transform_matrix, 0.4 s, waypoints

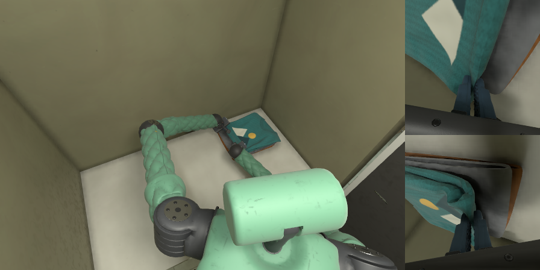R 831 148 89, 68 2 -73, -56 66 -50, 7. L 970 264 86, 48 -24 -85, -56 66 -50, 7. Base. Camera -106 105 1404, 59 18 -79, 26 -96 -2
right matrix: -0.475 -0.559 0.680 0.831 -0.750 0.661 0.019 0.148 -0.460 -0.501 -0.733 0.089; gripper: 0.007
left matrix: -0.678 -0.560 0.476 0.970 -0.713 0.659 -0.241 0.264 -0.179 -0.502 -0.846 0.086; gripper: 0.007
base: 0.000 0.000 0.000

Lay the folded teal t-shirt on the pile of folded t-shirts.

right matrix: -0.475 -0.559 0.680 0.825 -0.750 0.661 0.020 0.155 -0.461 -0.500 -0.733 0.071; gripper: 0.004
left matrix: -0.679 -0.560 0.476 0.965 -0.712 0.659 -0.240 0.271 -0.179 -0.502 -0.846 0.069; gripper: 0.000
